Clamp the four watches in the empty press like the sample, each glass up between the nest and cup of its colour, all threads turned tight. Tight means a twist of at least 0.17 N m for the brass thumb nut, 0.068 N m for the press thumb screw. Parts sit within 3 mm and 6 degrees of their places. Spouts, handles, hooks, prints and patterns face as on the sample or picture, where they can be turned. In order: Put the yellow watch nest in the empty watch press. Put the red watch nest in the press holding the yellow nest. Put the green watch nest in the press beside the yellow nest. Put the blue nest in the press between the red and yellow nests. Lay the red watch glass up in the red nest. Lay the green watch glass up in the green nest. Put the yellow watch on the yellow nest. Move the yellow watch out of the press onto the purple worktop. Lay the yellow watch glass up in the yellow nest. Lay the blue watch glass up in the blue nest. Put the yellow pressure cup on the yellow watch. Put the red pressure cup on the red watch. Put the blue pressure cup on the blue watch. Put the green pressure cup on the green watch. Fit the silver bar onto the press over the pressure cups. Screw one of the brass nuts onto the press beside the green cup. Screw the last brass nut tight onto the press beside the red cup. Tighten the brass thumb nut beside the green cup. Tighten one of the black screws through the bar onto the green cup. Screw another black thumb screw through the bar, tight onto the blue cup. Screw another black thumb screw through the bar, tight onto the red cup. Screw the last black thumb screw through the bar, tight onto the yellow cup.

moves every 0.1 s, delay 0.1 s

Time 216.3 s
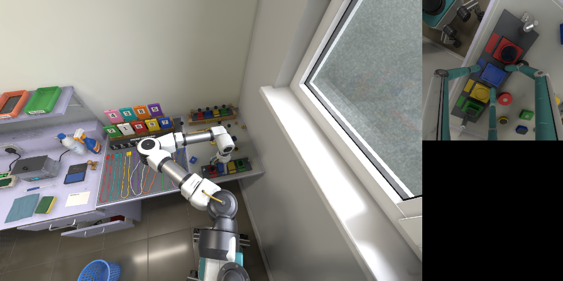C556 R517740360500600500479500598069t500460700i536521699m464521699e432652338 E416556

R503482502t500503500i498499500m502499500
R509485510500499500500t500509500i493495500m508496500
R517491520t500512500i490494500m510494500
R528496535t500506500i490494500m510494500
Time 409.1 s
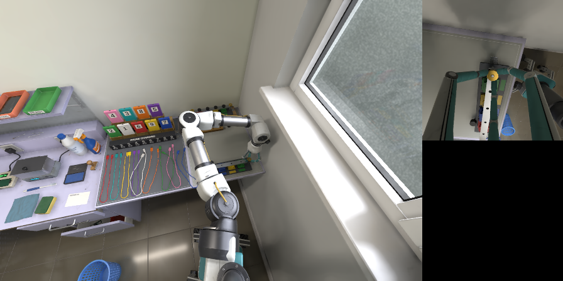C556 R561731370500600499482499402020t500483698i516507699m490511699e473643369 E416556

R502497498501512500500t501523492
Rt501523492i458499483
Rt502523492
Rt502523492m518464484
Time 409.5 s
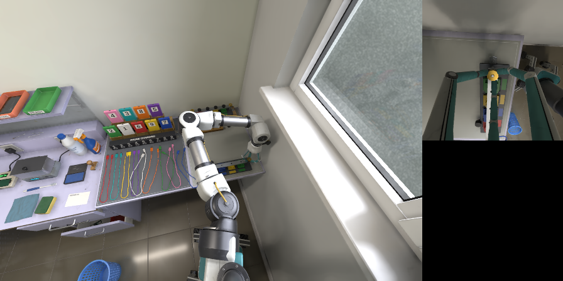C556 R561731370499600500473500404020t500483698i516507699m490511698e473643369 E416556

Rt502523491
Rt502523491
R503497499500503500500t502523491
R503496499500508500500t502523492
R503496499500513500500t502523492
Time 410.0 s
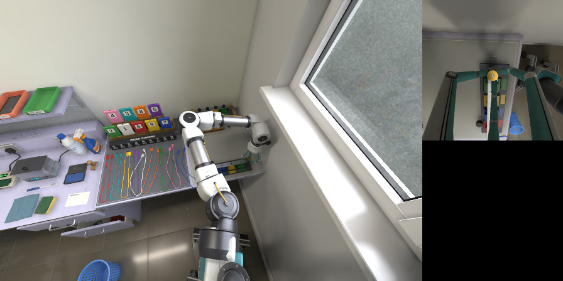C556 R561731370499600500471500404020t500483698i516507699m490511698e473643369 E416556

R503496499500513499500t502523492
Rt502523492
Rt502523492
R503496498500503500500t502523492
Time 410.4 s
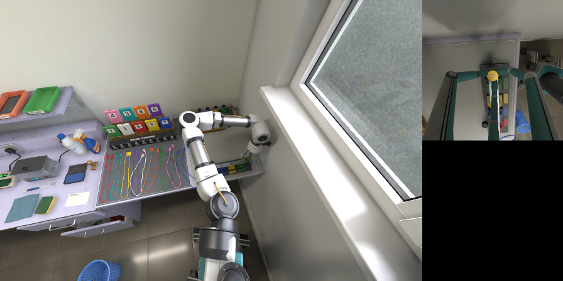C556 R561731370500600500463500407020t500483698i516507699m490511698e473643369 E416556

Rt502523492
Rt502523492
R502496498500503500500t502523492
R502496498500508500500t502523492
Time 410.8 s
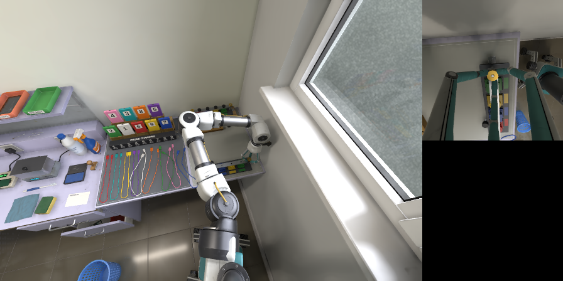C556 R561731370500600500463499407020t500483698i516507699m490511698e473643369 E416556

R502496498500513500500t502523492
R503496498501513500500t502523491
Rt502523492
R503496498t502523492
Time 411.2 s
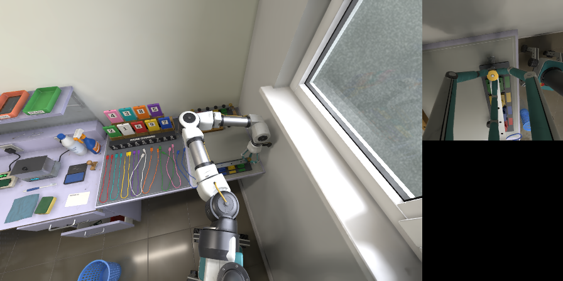C556 R561731370499600500454500411020t500483698i516506699m491512698e473643369 E416556

Rt502523492
Rt502523492
Rt502523492
R503496498500503499500t502523492
R503496498500508499500t502523492
R503496498500513500500t502523491
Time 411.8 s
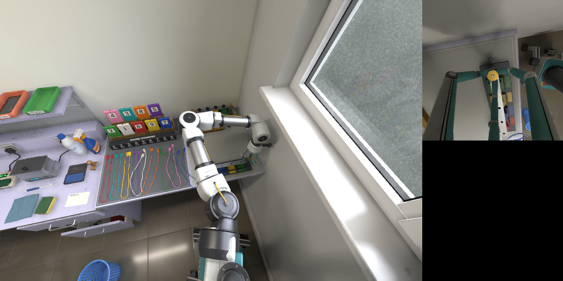C556 R561731370500600500453500412020t500483698i516506699m491512698e473643368 E416556

R503496498500513500500t502523491
Rt502523492
Rt502523492m515462485
Rt502523492
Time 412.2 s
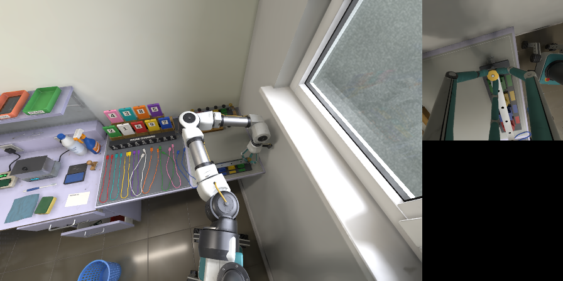C556 R561731370500600500445500416021t500483698i517506699m493513698e473643368 E416556

Rt502523492
Rt502523492
Rt502517494i468494488m515474489
Rt501506498i489499497m505491497
Rt500499500i500501500m499500500
Rt500499500i500502500m498500500
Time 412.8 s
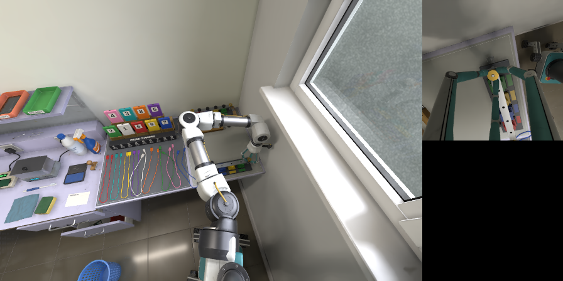C556 R561731370500600500444500417023t500482698i520504699m494515698e473643368 E416556

R503496497t500498500i500503500m497500500
Rt500499500i501502500m498499500
Rt500497500i503502500m497500499
hold
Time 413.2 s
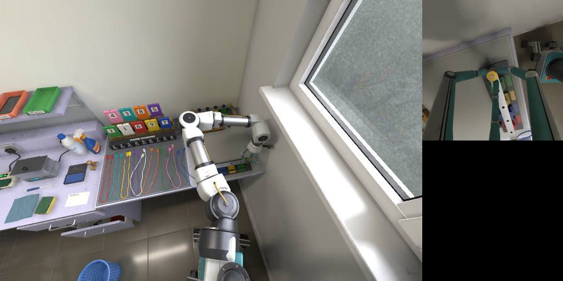C556 R561731370500600500443500418028t500479699i520507699m489516699e473643369 E416556

hold
Rt500501500i501501500m497500500
Rt500500501i500503500m494499501
Rt500499500m493497501
Rt500498500i499503500
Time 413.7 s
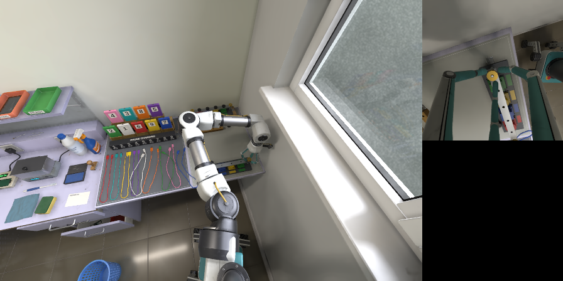C556 R561731370500600500443500418033t500478699i522510699m484515698e473643369 E416556

Rt500498500m497498500
Rm498499501
hold
hold
R501493499
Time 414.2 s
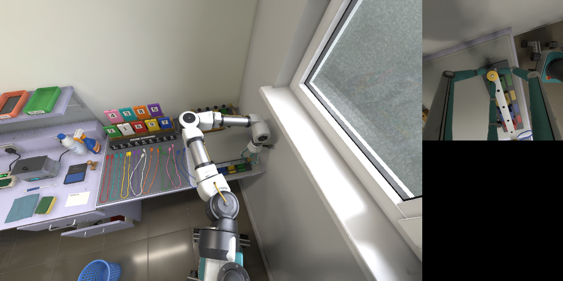C556 R561731370500600500443500418036t500476699i521512699m479513700e473643369 E416556

R501487500500499500500
R498480506500493500500
R495476515500485500500
R489480532500474500500
